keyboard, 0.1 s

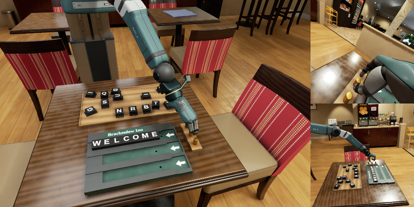R 144 520 502, 27 96 5, 35 -5 -93, 16, tips 15 25 124, 15 69 125, 6 43 74. Camera 1328, 1 62 78, 100 -1 0

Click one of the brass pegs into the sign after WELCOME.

> f3 x4
